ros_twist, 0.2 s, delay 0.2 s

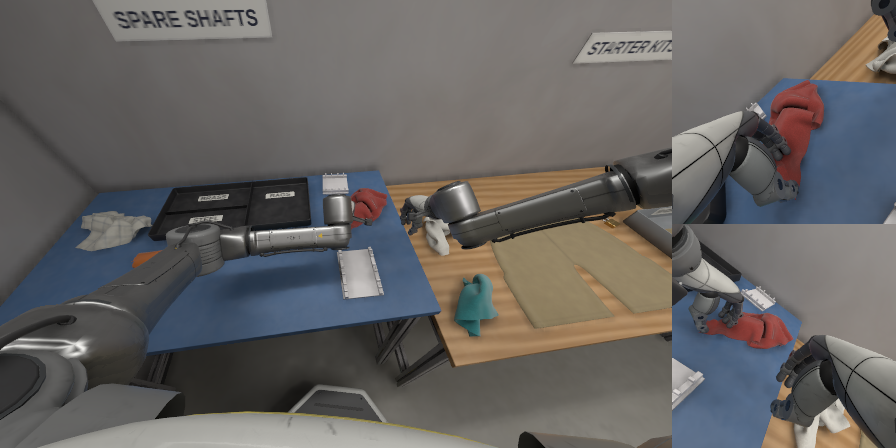R 622 -183 93, 0 0 -100, 98 21 0, 26, tips 15 30 134, 25 72 135, 7 72 135, -12 72 132. L 675 12 19, 7 -1 -100, -99 8 -7, 38, tips 14 -24 134, 25 -78 135, 7 -78 135, -11 -78 131. Base. Head 5 48. Camera 133 6 630, 66 6 -75, 9 -100 0

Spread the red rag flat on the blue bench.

right_twist: {linear: {x: 0.000, y: 0.000, z: 0.000}, angular: {x: 0.00, y: 0.00, z: 0.00}}
right_gripper: {position: 0.026}
right_thumb: {thumb_x: 0.000, thumb_y: 0.000, thumb_z: 0.000}
right_index: {index_x: 0.000, index_y: 0.000, index_z: 0.000}
right_middle: {middle_x: 0.000, middle_y: 0.000, middle_z: 0.000}
right_ring: {ring_x: 0.000, ring_y: 0.000, ring_z: 0.000}
left_twist: {linear: {x: 0.004, y: 0.001, z: -0.003}, angular: {x: 0.00, y: 0.07, z: 0.00}}
left_gripper: {position: 0.029}
left_thumb: {thumb_x: 0.006, thumb_y: -0.022, thumb_z: -0.001}
left_index: {index_x: 0.000, index_y: 0.020, index_z: 0.000}
left_middle: {middle_x: 0.000, middle_y: 0.025, middle_z: 0.000}
left_ring: {ring_x: 0.000, ring_y: 0.022, ring_z: 0.000}
cmd_vel: {linear: {x: 0.000, y: 0.000}, angular: {z: 0.00}}
head: {pan: 0.00, tilt: 0.00}
